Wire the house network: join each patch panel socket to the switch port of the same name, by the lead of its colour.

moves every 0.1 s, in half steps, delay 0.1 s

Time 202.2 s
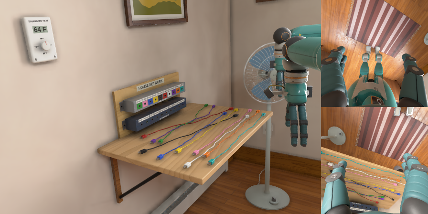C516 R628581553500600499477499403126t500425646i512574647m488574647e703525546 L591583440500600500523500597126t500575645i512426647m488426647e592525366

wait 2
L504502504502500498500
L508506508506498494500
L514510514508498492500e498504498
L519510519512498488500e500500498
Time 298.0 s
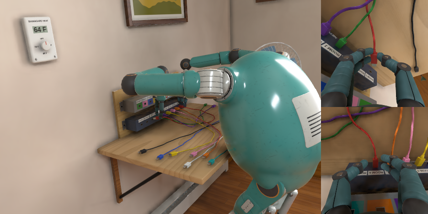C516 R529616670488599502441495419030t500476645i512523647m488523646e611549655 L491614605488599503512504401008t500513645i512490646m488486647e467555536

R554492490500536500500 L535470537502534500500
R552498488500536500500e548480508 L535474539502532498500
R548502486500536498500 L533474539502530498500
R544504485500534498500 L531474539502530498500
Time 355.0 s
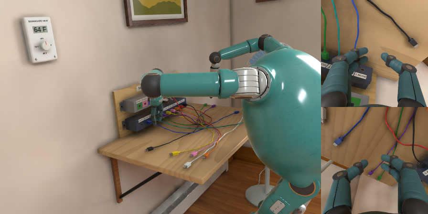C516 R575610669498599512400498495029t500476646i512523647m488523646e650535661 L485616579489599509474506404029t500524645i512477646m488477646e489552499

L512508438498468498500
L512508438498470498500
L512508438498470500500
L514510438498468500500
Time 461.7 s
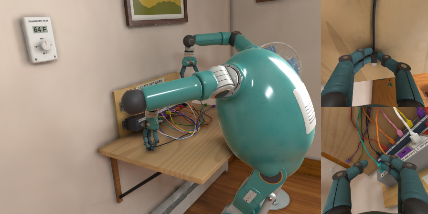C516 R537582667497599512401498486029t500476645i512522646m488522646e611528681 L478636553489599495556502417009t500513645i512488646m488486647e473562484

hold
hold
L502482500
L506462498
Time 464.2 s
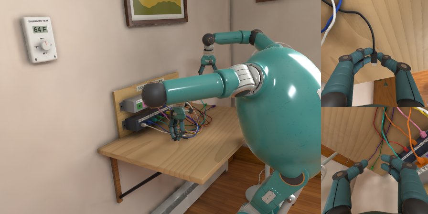C516 R565583665497599512400498492029t500476645i512522646m488522646e640528675 L509626551489599496547502412009t500513645i512488646m488485647e491557483

hold
hold
hold
Le500490502
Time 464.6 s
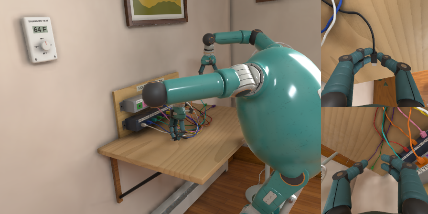C516 R565582665497599512400498492029t500476645i512522646m488522646e640528675 L509625551488599496547502412009t500513645i512488646m488485647e491557483

Le498472506
Le498458508
Le500458512
Le500458510
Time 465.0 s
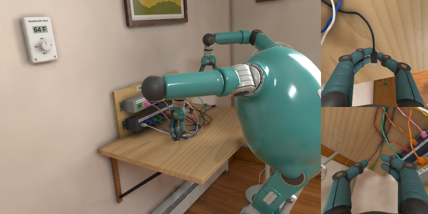C516 R565582665497599512400498492029t500476645i512522646m488522646e640528675 L510625551488599496547502412009t500513645i512488646m488485647e491549485

Le500460510
Le502462514
Le502460510
Le505460518
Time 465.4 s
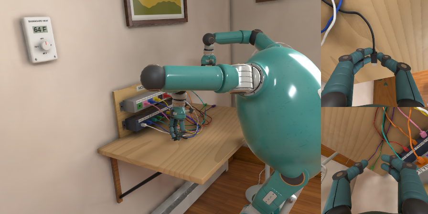C516 R565582665497599512400498492029t500476645i512522646m488522646e640528675 L509625551488599496547502412009t500513645i512488646m488485647e492541488

Le505462518
Lt500488495i500509496m500510496e504458514
L502504500e503466516
Le505464520
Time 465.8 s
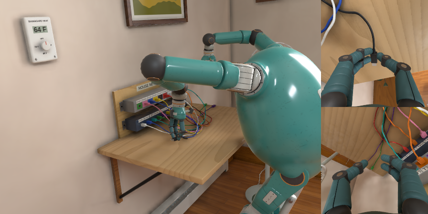C516 R565583665498599512400499492029t500476645i512522646m488522646e640529675 L510626550489599496547502412009t500513645i512488646m488486647e492533491

Re502494500 Le509456522
R502506502 L504502500e509462526
R504514514500508500500 L520496507500504500500e505470528
R509528528500516500500 L547490514500508500500e501480538
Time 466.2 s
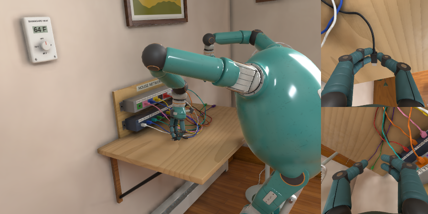C516 R566584666498599512400498494029t500476645i512522646m488522646e641529675 L511625551488599496546502411009t500513645i512488646m488486646e494525497

R513540540500522500500 L573484522500512500500
R516548548500526500500 L593482529500516500500e511464592
R511540540500522500500 L583486529500516498500e542418619
R509526526500514500500 L551490520498512498500e584376625
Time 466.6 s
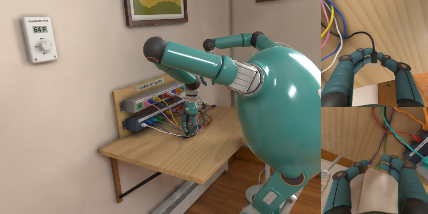C516 R568592675500599512401499511029t500476645i512522646m488522646e643532676 L528622557488599498536502407009t500513645i512488646m488486646e498515516

R507518516500510500500 L530490513500508500500t500486494i500510496m500511496e616372618
R506514514500510500500 L524488513500508500500t500485493i500511495m500512495e623398602
R505516516500510500500 L527488515500508500500e613430582
R505518516500508500500 L529490517500508500500e590456559
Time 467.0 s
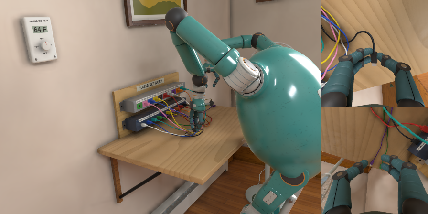C516 R570596679501599512402499519029t500476645i512522646m488522646e644533677 L535619560488599498530502405008t500513645i512488646m488486646e523493538

R507526524500512502500 L539484527500516500500e553478530
R513540540500522502500 L552474544500528498500e506498504
R516550550500528500500 L554466558500536498500e478510493
R516554554500530500500 L548464562500540500500e468518493
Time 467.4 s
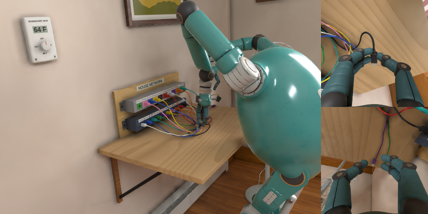C516 R572604686502599512406498533029t500476645i512522646m488522646e645536677 L544614569488599500512501401008t500513645i512488646m488486646e528490542

R518556553500530500500 L538464563500540500500e464526495
R518554553502530500500 L528460563500540498500e462530495
R516550554502530500500 L510456568500540498500e464526493
R516552552500530500500 L488456570500538500500e472520493
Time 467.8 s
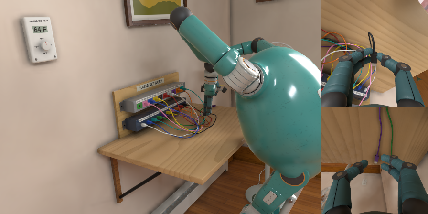C516 R576616698505599511416498554029t500476645i512522646m488522646e645541678 L550605583489599503482501402008t500513645i512488646m488486646e520496541

R513548544500526500500 L468454571502538500500e476516487
R511536534500520500500 L450448574502538500500e473516483
R507522522502512500500 L436448572502536500500e471522485
L428456570502534500500e474526493
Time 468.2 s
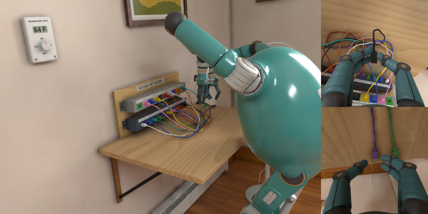C516 R578624706507599510425499566029t500476645i512522646m488522646e643545679 L540595599490599507456502410008t500513645i512488646m488486646e514500538

L426466569502530498500e476528499
L424474567504524498500e478530505
L424484563506520498500e480534513
L424490559506518498500e480536513
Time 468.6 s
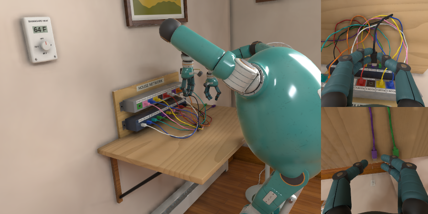C516 R578624706507599511425498566029t500476645i512522646m488522646e643545679 L524589614494599511440505420008t500513645i512488646m488486646e509507539

L428498552506514498500e485536519
L430506552506512498500
L440522546504508498500
L449538538
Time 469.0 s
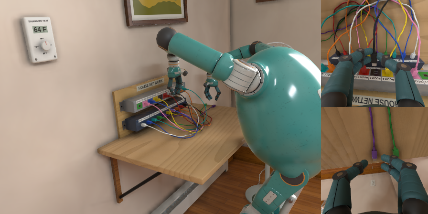C516 R578625706507599511425498566029t500476645i512522646m488522646e643545679 L509591624498599514434509426008t500513645i512488646m488486646e506516543

L461540531
L467528525
L477514519
hold
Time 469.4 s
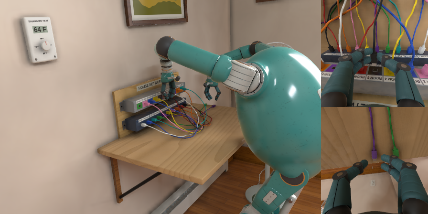C516 R578624706507599511425498566029t500476645i512522646m488522646e643545679 L501597630498599514433509426008t500513645i512488646m488486646e506523549

L498502502
L500498500
hold
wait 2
L492498506498500500500e508498512
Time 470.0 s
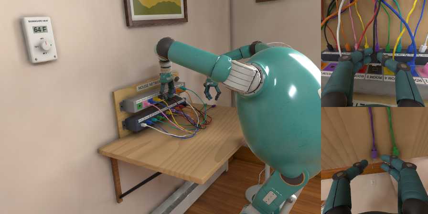C516 R578624706507599511425498566029t500476645i512522646m488522646e643545679 L501597630497599514433509426008t500513645i512488646m488486646e506523549

L484498511494500500500
L482498513494500500500
L486502512
L486498512498500500500
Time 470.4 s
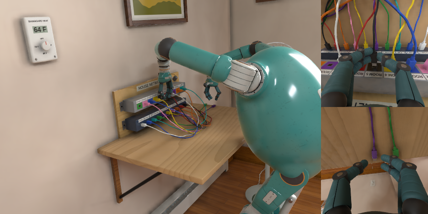C516 R578625706507599511425498566029t500476645i512522646m488522646e643545679 L498597632498599511433507426008t500513645i512488646m488486646e508525553

L486500510
L490500506
hold
hold
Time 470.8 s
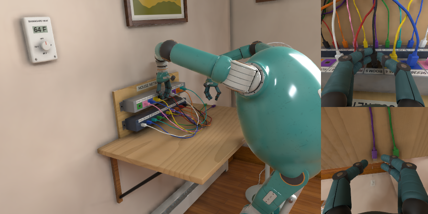C516 R578624706507599511425498566029t500476645i512522646m488522646e643545679 L496597634498599510433506426008t500513645i512488646m488486646e509527555

L490500506
L484500511
L480498515
L476498515
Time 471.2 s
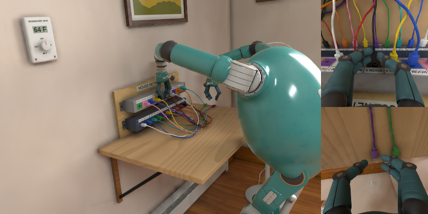C516 R578624706507599511425498566029t500476645i512522646m488522646e643545679 L496597634498600509433506426008t500513645i512488646m488486646e509528557

L478500513
hold
L484498511
hold
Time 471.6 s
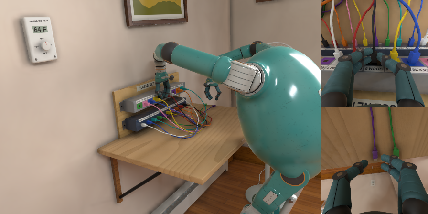C516 R579624705507599511425498566029t500476645i512522646m488522646e643545679 L495597635499600509433506426008t500513645i512488646m488486646e510529557

hold
L488498508
L492498504
L498498500
L500498498
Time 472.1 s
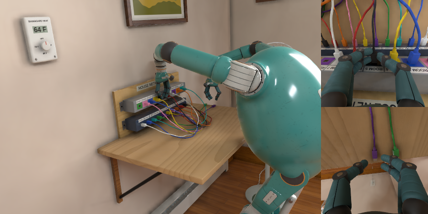C516 R578624706507599511425498566029t500476645i512522646m488522646e643545679 L495597635498600510433506426008t500513645i512488646m488486646e509528556

L500498498
L500498500
hold
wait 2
R498518498t500501500i500499500
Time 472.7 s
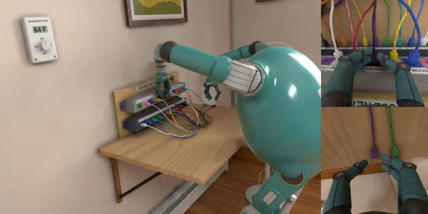C516 R578624706507599511425498566029t500476645i512522646m488522646e643545679 L495597635497599510433506426008t500513645i512488646m488486646e509528556

R496536494t500506498i500495499m500496499
R496546494498498500500t500501500i500499500m500499500
R496544496t500507498i500495499m500495499
R498536498t500500501i500499501m500499501
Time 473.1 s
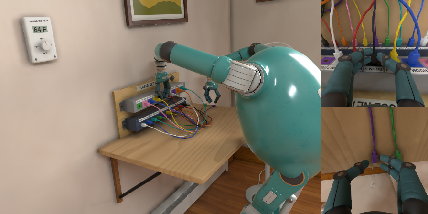C516 R577632705507599510424499565024t500479645i512520646m488520646e641549679 L495597635498599510433506426008t500513645i512488646m488486646e509528556

R500528500t500503500i500497500m500497500
R500516500t500498502i500501501m500500501
Rt500499501
hold
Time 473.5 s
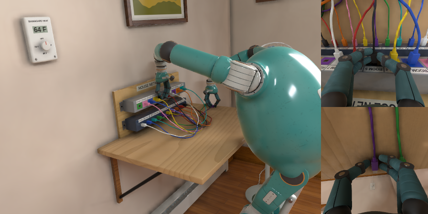C516 R577637705507599510424499565020t500481646i512518646m488519647e641551679 L495597635497599510433506426008t500513645i512488646m488486646e509528556

hold
Rt500499500
hold
Ri500502501
Rt500499500
Rt500504500i500497501m500495500
R502502498t500505500i500496500
Rt500505500i500495500m500495500
R504502498t500505500i500494500m500494500
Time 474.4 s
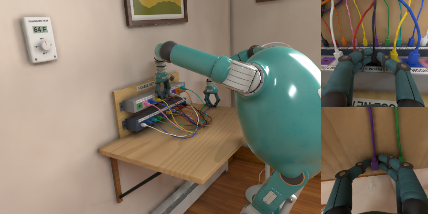C516 R577637705506599510424498565015t500483646i512516647m488515647e641551679 L495597635498599510433506426008t500513645i512488646m488486646e509528556

Rt500501500m500499500
Rt500499500i500495500
Ri500494500
hold
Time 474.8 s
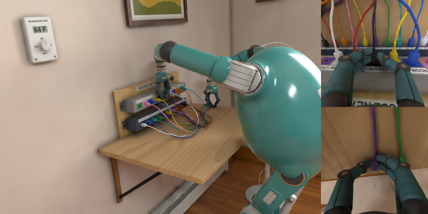C516 R577636705506599510424498565012t500484646i512512647m488515647e641551679 L495597635498599510433506426008t500513645i512488646m488486646e509528556

Rt500502499i500499499m500498499
Rt500508497i500496498m500494498
Rt500514494i500492496m500490496
Rt500517493i500488495m500487495
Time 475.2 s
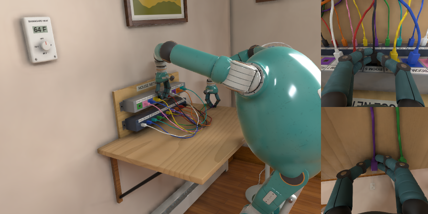C516 R578637704507599510424498565010t500485645i512510646m488514647e641551679 L495597635498599510433506426008t500513645i512488646m488486646e509528556

hold
Rm500487495
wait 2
R500478498 Lt500487494i500510496m500511496
R500452494502496500500 Lt500496497i500502498m500503498
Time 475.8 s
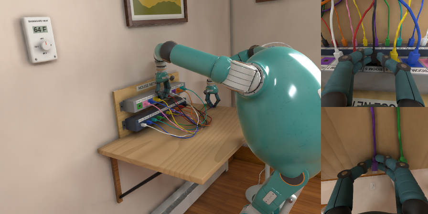C516 R578636704507599510424499565008t500486645i512510646m488513647e642550679 L495597635498599510433506426008t500513645i512488646m488486646e509528556

R501438482502484500500t500510496i500492497m500491497 Lt500507500i500493500m500495500
R505440468500472500500 L502494498t500511500i500490500m500492500
R505450458500466500500e528464495 L506476492t500511501i500489501m500492500
R504456454500464500500 L511460482500498500500t500506501i500494501
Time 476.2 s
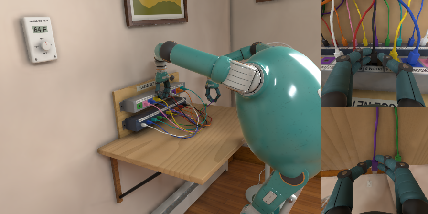C516 R578624700505599512416498554009t500486645i512510647m488514647e647543678 L495596634497599510433506426022t500520645i512481646m488480646e509526555

R502460450498462500500 L523460455500490500500m500498500e490448454
R500460448498462500500 L530472427500482500500e482440429
R496458446500462498500 L513484412498478502500e477450419
R490454444500462500500e502482496 L487488408498476502500e477464417
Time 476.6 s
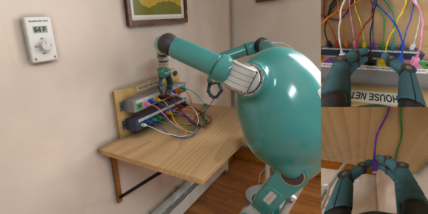C516 R579615689501599512404498528009t500486645i512510647m488514647e651538677 L500588623496599510440506420030t500524646i512477647m488477646e505515541

R486460440500464500500e500484498 L465496415498476500500e477480425
R486460438500464498500 L453500422498478498500e480492433
R482452437500462500500 L449492426498480500500e486490434
R482456437498462500500 L450496428498480500500e488494436
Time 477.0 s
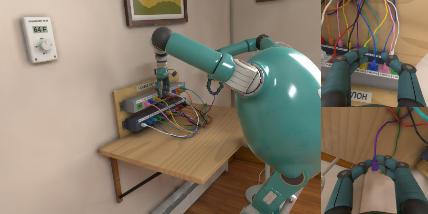C516 R576605676498599513400498500009t500486645i512510647m488514647e651535677 L492587605494599509455505411030t500524646i512477647m488477646e501512525

R482456437498462500500 L450494428498480502500
R480456439500462500500 L448496428498480502500
R476462443500462498500 L448498430498480500500
R468464447500462498500 L450496428498480500500e496502442
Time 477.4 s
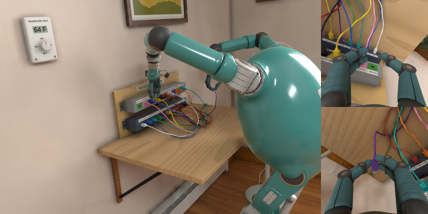C516 R571596662494599512404498471009t500486645i512510647m488514647e646532676 L481586589491599507469504405030t500524646i512477647m488477646e499512511

R458472451498462500500 L450494428498480502500e500500442
R449476458498464500500 L450494428500480502500e500504444
R441482464500462500500 L448496428500480500500e500508446
R433484468500462500500 L448494430498480500500e502508452
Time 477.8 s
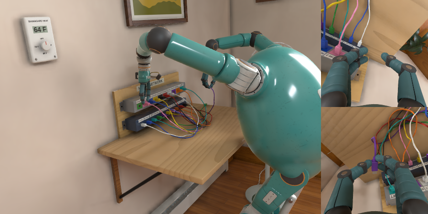C516 R562590652492599509416498445009t500486645i512510647m488514647e634530675 L470585573490599505484503401030t500524646i512477647m488477646e499513498

R429488474498464502500 L450494428498480502500e504508452
R427490482496466502500 L450496428498480502500e504512452
R422492501494468504500 L450494430498480502500e505510460
R419502517492472506500 L452496432498480500500e505510464
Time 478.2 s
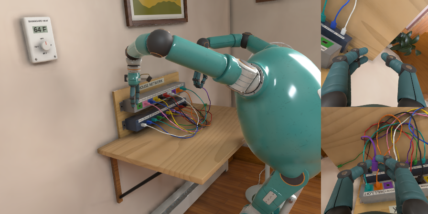C516 R546587647489599505434496425009t500486645i512510647m488514647e621531672 L459584557489599502499502400030t500524646i512477647m488477646e500515488

R423514531490480506500t500511495i500491496m500490496 L460496443500484500500e505508470
R431522536492486506500t500513495i500489496m500488496 L473498461500488502500
R445538536494492504500t500514494i500488495m500487495 L485500480
R457542531t500513495i500490496m500488496
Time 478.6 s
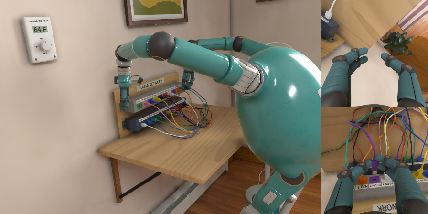C516 R530591653486599496446489417008t500486645i512510647m488514647e611538670 L452583546488599501510502401030t500524646i512477647m488477646e501517484

R467536527t500511495i500491496m500490496
R473520523t500510496
R482506513
hold
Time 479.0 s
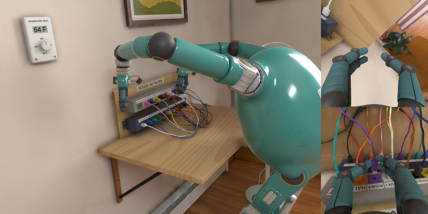C516 R523597658485599495446488417008t500486645i512509647m488514647e606541669 L451583546488599501510502401030t500524646i512477647m488477646e501517484

hold
hold
hold
R492500506498500502500
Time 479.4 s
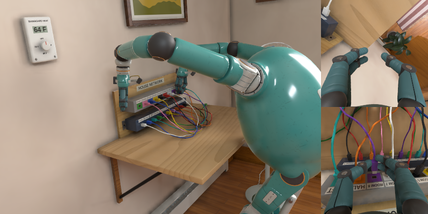C516 R523597658485599496446488417008t500486645i512509647m488514647e606541669 L452583546488599501510502401030t500524646i512477647m488477646e501517484

R486498512e494500496
R484500513498500502500e490498494
R482498511498500502500e488498492
R484498511
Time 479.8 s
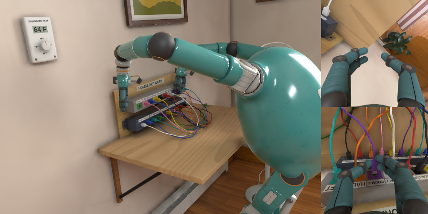C516 R520597660484598494446486417008t500486645i512509647m488514647e604541668 L452583546488599501510502401030t500524646i512477647m488477646e501517484

R486500510
Rt500512495
Rt500513494i500490495m500488495
R496500502t500515494i500488495m500487495
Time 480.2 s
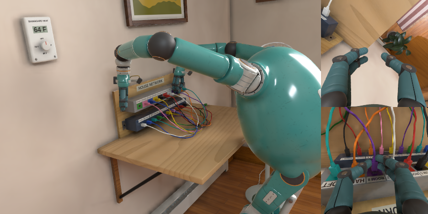C516 R518597662484598494446486417008t500486645i512509646m488513647e603542667 L452583546488599501510502401030t500524646i512477647m488477646e501517484

Rt500515493
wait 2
R490500506
R484500513
R480500515
